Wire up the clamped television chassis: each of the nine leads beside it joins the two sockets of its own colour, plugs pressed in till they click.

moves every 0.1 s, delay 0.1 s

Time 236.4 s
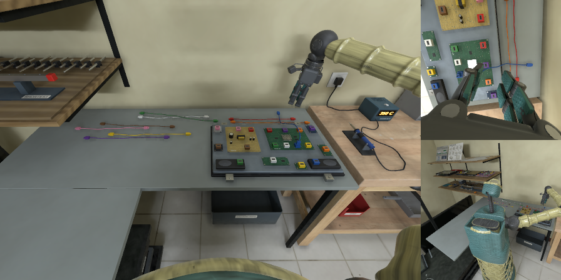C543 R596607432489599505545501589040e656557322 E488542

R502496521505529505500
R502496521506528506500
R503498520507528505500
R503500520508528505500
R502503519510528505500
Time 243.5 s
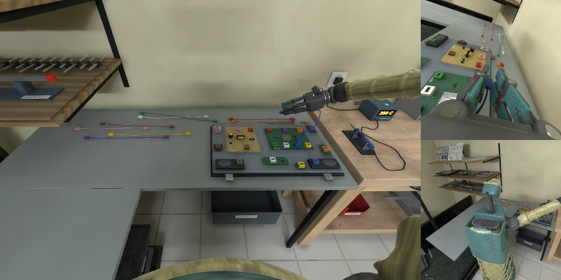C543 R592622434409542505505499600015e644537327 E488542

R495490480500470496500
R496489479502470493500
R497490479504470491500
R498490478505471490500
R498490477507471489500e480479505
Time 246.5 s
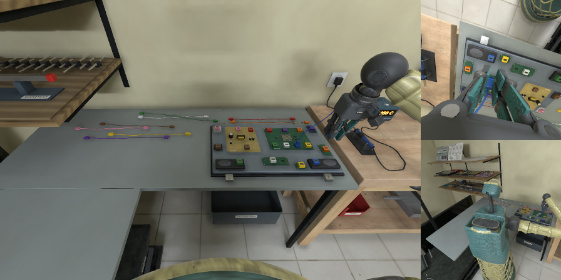C543 R607607369499598518400500499015e678597274 E488542

R502539496516500499500e491558463
R500540498511500500500e494538465
R499537498506500500500e501509469
R498531499e505493478
R498524499e503494487
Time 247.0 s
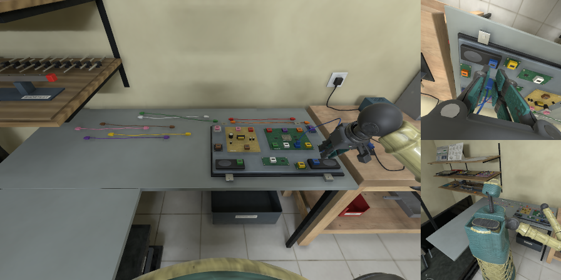C543 R608628367500592540400500499015e676619256 E488542

R498514500
hold
R500500500
hold
hold
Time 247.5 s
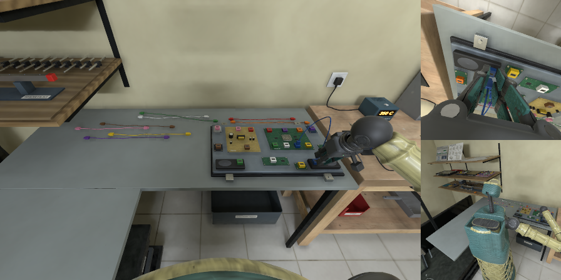C543 R608635367500591540400500499015e677618252 E488542

hold
hold
hold
R499500499
R499502499
R500504499
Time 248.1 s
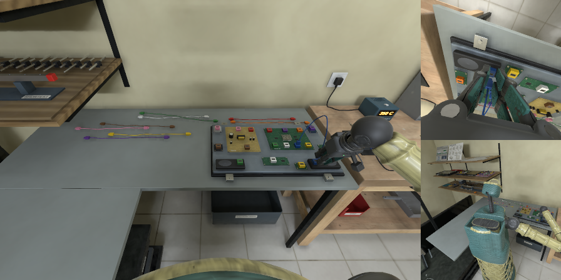C543 R608635367500591540400500499015e677618252 E488542

R500505499
R499505499
R499505500
R500505500
R500505500
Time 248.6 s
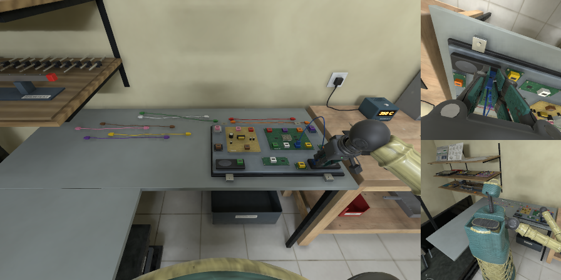C543 R608638367500591540400500499015e677619251 E488542

R499506499
R499507499
R499509500
R499510500498500500500
R500512500
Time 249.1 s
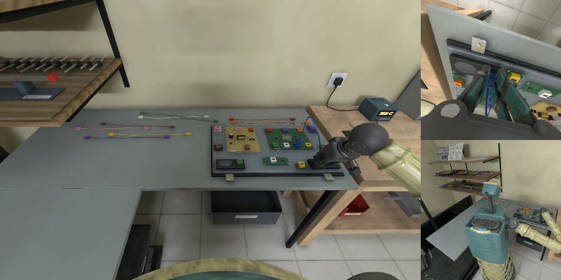C543 R609639367500591542400501500015e677620250 E488542

R500514500
R500513500
R500514500
R500499501498500500500
hold
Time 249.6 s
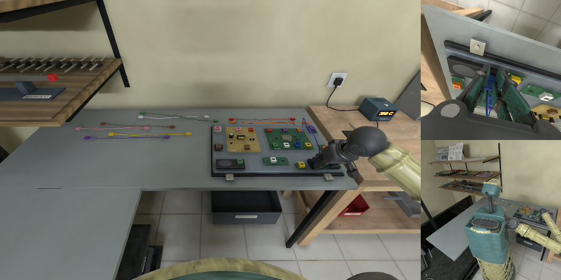C543 R609641367500590543400500500015e677621249 E488542

hold
hold
hold
hold
R500497500500500500500
hold
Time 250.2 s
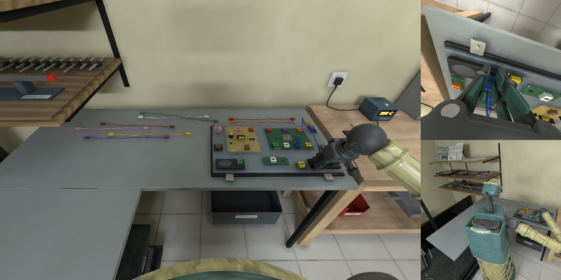C543 R608641366500591541400500499015e677619250 E488542

hold
R499499500500500500500
hold
hold
hold
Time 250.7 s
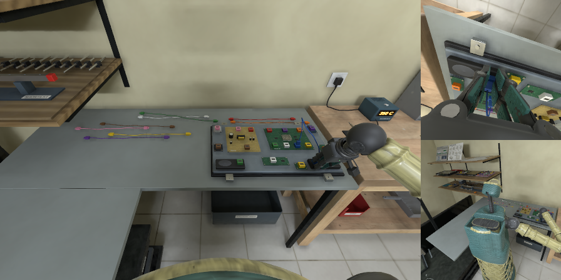C543 R608641366500592540400500499015e677618250 E488542

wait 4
R499499500500500500510
R499499500500500500508
hold
hold
hold
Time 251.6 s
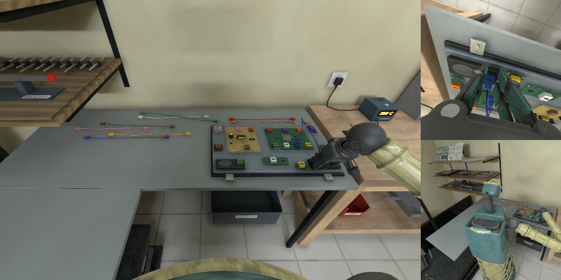C543 R608641367500592540400500499023e678618251 E488542

R500491495497500500500
R500477489491501500500
R499468485482501500500
R498466484475500500500
R499462483472500500500
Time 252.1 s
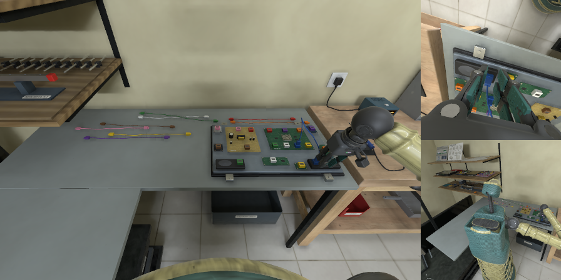C543 R609631362500598522400500500023e679611256 E488542

R499456480472499500500
R499449487478496499500
R500443500485491499517
R500454506491491499500
R499476505495495499500
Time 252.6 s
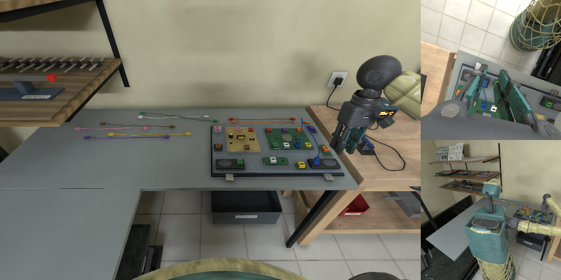C543 R609605357502599484400500491033e680585275 E488542

R500492503498497500500
R500496502499498500500
R499495502
R498494503499499500500
R498495503499498500500
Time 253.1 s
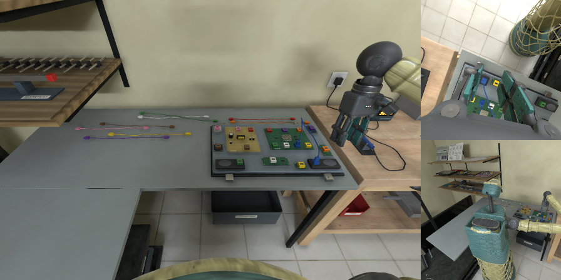C543 R609600358503598480401500487040e679578279 E488542

R498495502
R499495502499499499500
R500495502
R501492506498497500500
R501485515496494500500e494467511
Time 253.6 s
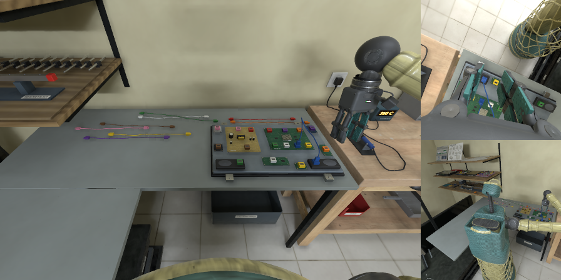C543 R609598360504598479401500484040e678574281 E488542

R500483526495491499500e487430515
R500483537493488497500e478411523
R501484546492486496500e469408532
R500489550491485496500
R497498551491484496500
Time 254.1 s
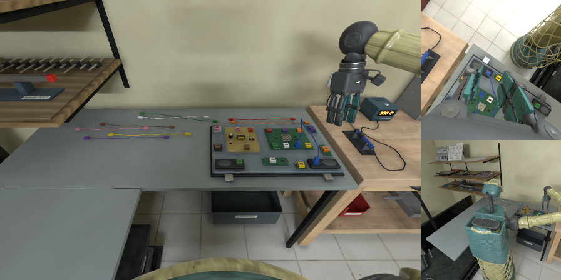C543 R609592376511594469406500466040e669545291 E488542

R496504552491483495500
R497507555491481494500e449471557
R497509559490479493500e445482560
R497511562490478491500e440488560
R495511565490476489500e435495560
